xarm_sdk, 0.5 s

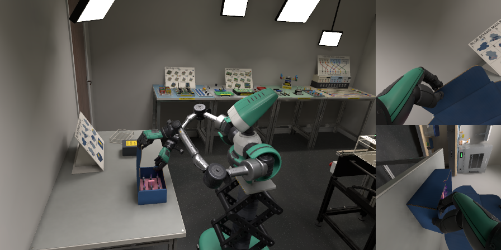R 565 -138 934, 71 0 -70, 1 100 1, 3, tips 17 37 124, 27 55 126, 10 55 125, -10 41 58, -21 40 53. L 658 0 1160, 50 0 -87, -87 1 -50, 0, tips 16 -41 123, 25 -52 125, 7 -52 125, -10 -40 59, -21 -40 54. Base. Camera 730 1271 1845, -22 -89 -40, -97 21 7
right.set_servo_cartesian([564.7, -137.7, 933.8, 179.3, 45.4, 179.1])
right.set_gripper_position(28)
right.move_thumb(16.9, 37.0, 124.2)
right.move_index(27.4, 55.0, 125.6)
right.move_middle(9.7, 55.4, 124.9)
right.move_ring(-9.6, 40.5, 58.5)
right.move_little(-21.1, 40.0, 53.1)
left.set_servo_cartesian([657.8, 0.0, 1160.4, -150.1, 0.1, -90.6])
left.set_gripper_position(0)
left.move_thumb(15.5, -40.5, 123.0)
left.move_index(24.9, -52.1, 125.0)
left.move_middle(6.7, -51.9, 125.4)
left.move_ring(-9.5, -40.2, 58.8)
left.move_little(-21.2, -39.7, 53.7)
base.move(0.0, 0.0, 0.0)

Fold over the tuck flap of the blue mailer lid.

right.set_servo_cartesian([564.3, -137.9, 932.6, 179.5, 45.2, 179.3])
right.set_gripper_position(0)
right.move_thumb(20.6, 74.3, 104.1)
right.move_index(19.5, 34.8, 115.8)
right.move_middle(4.4, 38.5, 115.6)
right.move_ring(-10.4, 41.3, 56.9)
right.move_little(-21.4, 41.5, 51.4)
left.set_servo_cartesian([636.3, 1.0, 1142.2, -129.4, 0.4, -90.7])
left.move_thumb(19.6, -72.4, 105.6)
left.move_index(19.0, -34.9, 116.5)
left.move_middle(3.8, -32.1, 112.5)
left.move_ring(-10.5, -41.7, 56.7)
left.move_little(-21.4, -41.3, 50.9)
